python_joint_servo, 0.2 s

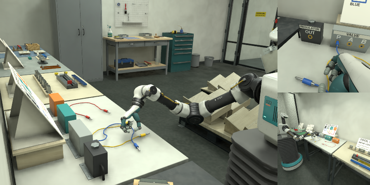R joints 38 37 91 66 -85 12, 579 -326 52, -6 52 -85, 99 12 0, 11, tips 18 29 106, 17 66 108, 6 43 74, -10 40 66, -22 39 60. Torso joints 263. Base. Camera 903 671 612, -31 -90 -32, -95 32 3
arm.servo_j([0.666, 0.647, 1.594, 1.153, -1.478, 0.206])
arm.gripper.move(0.011)
arm.move_thumb(0.018, 0.029, 0.106)
arm.move_index(0.017, 0.066, 0.108)
arm.move_middle(0.006, 0.043, 0.074)
arm.move_ring(-0.010, 0.040, 0.066)
arm.move_little(-0.022, 0.039, 0.060)
torso.move(0.263)
base.move(0.000, 0.000, 0.000)

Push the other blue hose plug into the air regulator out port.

arm.servo_j([0.645, 0.622, 1.613, 1.126, -1.469, 0.214])
arm.move_index(0.017, 0.066, 0.107)
arm.move_little(-0.021, 0.039, 0.060)
